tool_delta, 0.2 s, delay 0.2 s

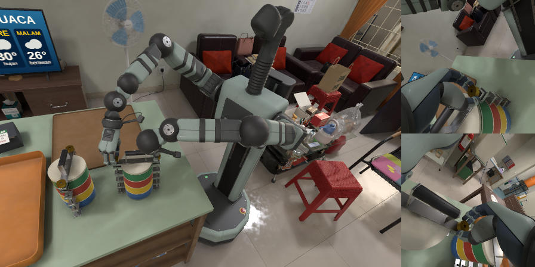R -217 595 471, 1 100 1, -10 1 -99, 22, tips 12 22 104, 19 57 105, 5 57 105, -9 36 47. L -77 598 503, 0 100 0, 7 0 -100, 22, tips 13 -22 104, 20 -58 105, 5 -56 105, -8 -36 47. Base. Camera 810, 10 67 73, 99 -15 0

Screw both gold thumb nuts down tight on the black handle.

R499500499500500409505t500498500i500503500m500503500r500500500 L502501499500500409506t500503500i500498500m500497500r500500500 B500500500
